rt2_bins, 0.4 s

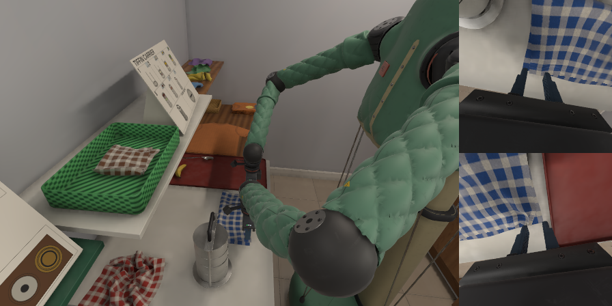R 565 -56 43, 0 0 -100, 2 -100 0, 28. L 561 195 44, -1 0 -100, 2 -100 0, 32. Base. Camera 574 843 827, 9 -84 -54, -99 -12 2

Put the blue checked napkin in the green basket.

0 127 128 135 128 128 128 189 128 128 135 128 128 128 181 128 128 128
